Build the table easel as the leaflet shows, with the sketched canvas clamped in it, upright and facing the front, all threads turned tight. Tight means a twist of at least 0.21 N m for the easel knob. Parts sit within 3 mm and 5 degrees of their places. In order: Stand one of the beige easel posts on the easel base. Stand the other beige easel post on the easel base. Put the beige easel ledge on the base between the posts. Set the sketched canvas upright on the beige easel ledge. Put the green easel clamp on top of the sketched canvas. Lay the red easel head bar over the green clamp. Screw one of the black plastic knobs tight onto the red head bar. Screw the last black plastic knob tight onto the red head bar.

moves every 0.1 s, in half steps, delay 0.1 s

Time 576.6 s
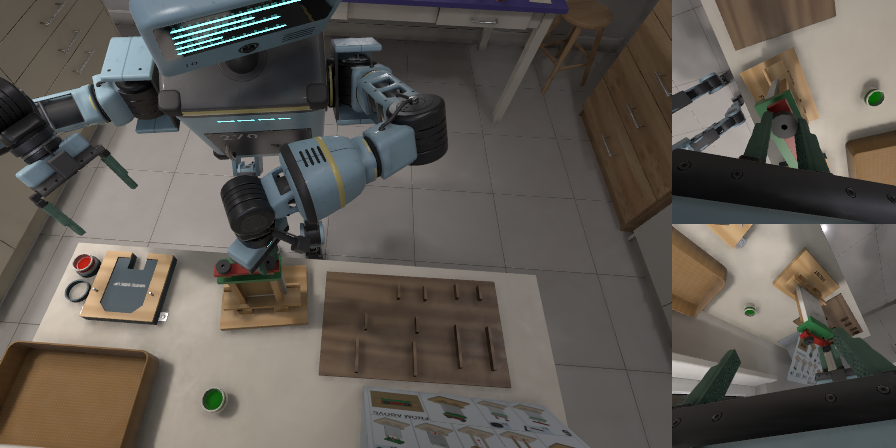C560 R398649346547583470553501585110e316650391 L467679331499600500436500423027e536619365

L500500500500616500500
L500500500500616500500
L500500500500618500500
L500500500500618500500e502516494
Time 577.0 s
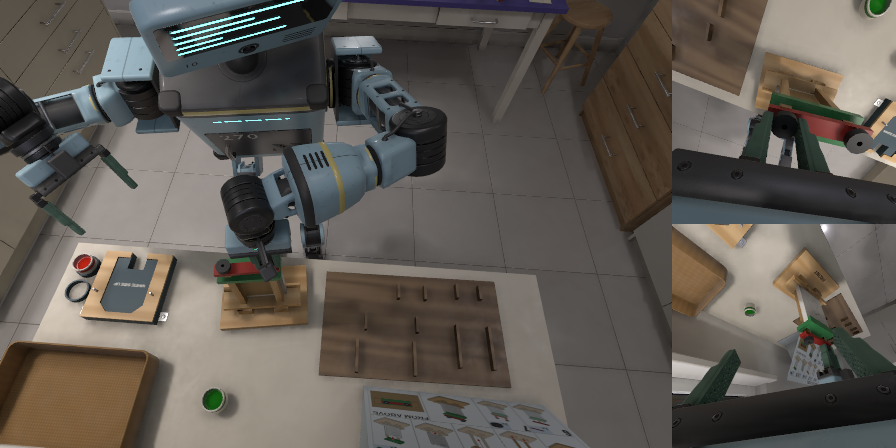C560 R398649346547583470553501585110e316650391 L467679331500600500400500499027e537624363

L500500500500618500500
L498500500500618500500
L498502500500618500500
L498502500500618500500
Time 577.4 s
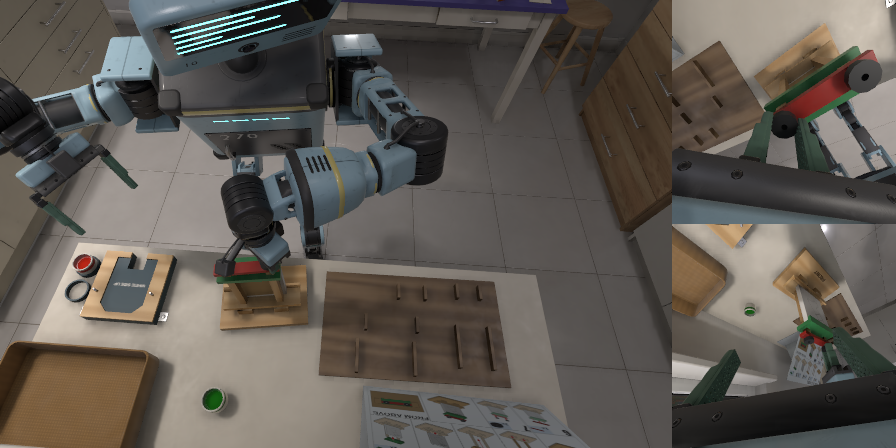C560 R398649346547583470552501585110e316650391 L467679331501600500445501584027e537630361

L500502500502616500500e502516496
L500500498502616500500
L500500500502618500500
L500500500502618500500e504514498
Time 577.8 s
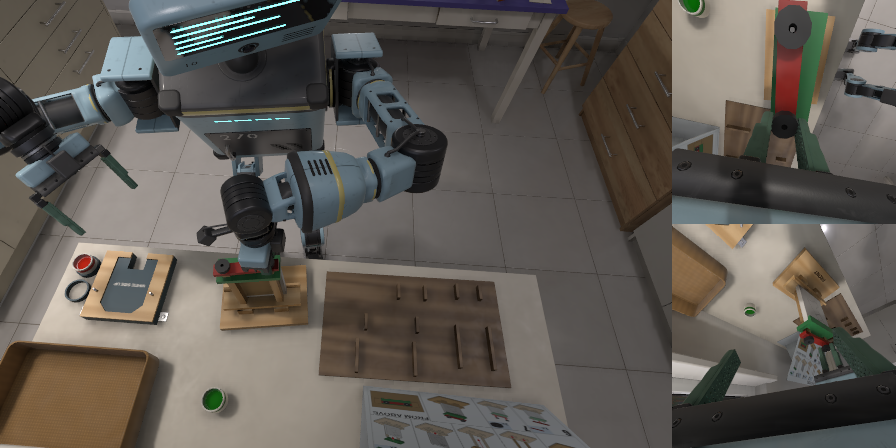C560 R398649346547583470553501585110e316650391 L467679331501600499528501596027e537633360

L500500500502618502500
L498502500502618500500
L498502502500616500500
L498502502502618500500
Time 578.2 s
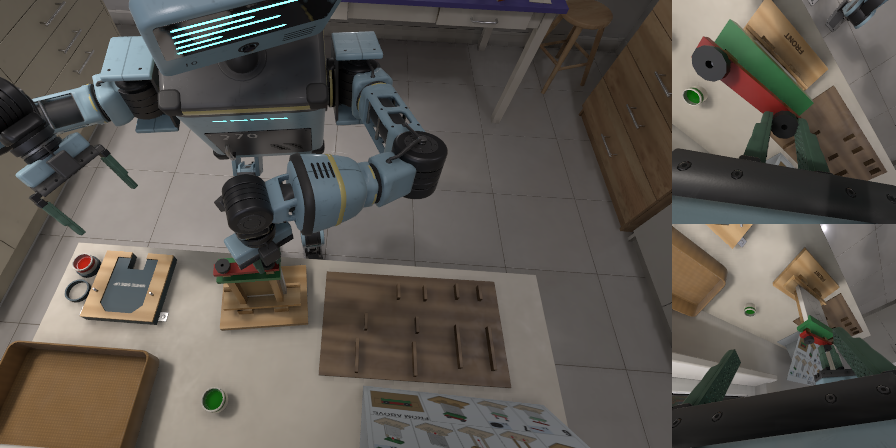C560 R398649346547583470553501585110e316650391 L467679331500600499592500539027e537636360

L500502500502620500500e502510498
L500502500502618500500
L500502500502616500500
L500502500502614500500
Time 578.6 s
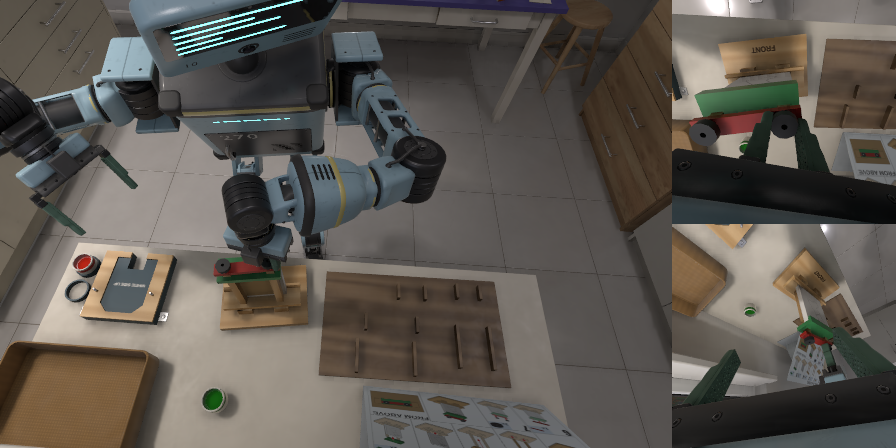C560 R398649346547583470553501585110e316650391 L467679331500600499589500454027e537639359

L500502502502578500500
L500502502502532500500
hold
hold
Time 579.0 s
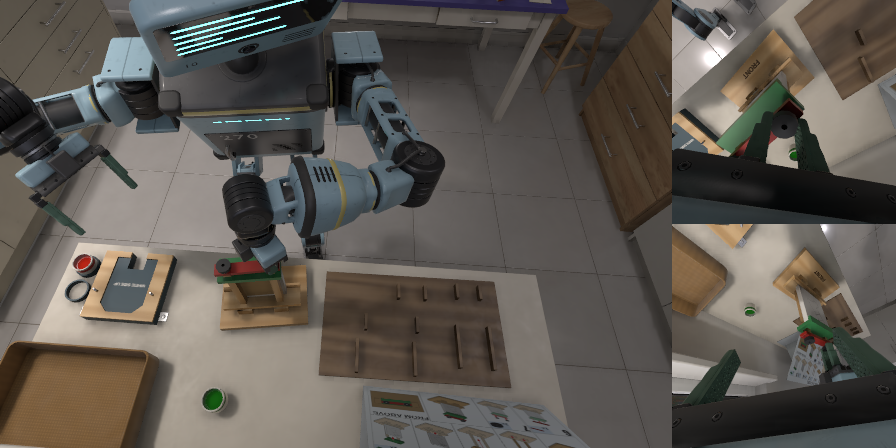C560 R398649346547583470553501585110e316650391 L466679331499600499559499419027e537640359

L500502500502450502511
L500502500500402502500e506488504
L500502500500384502500
L500498500500382502500
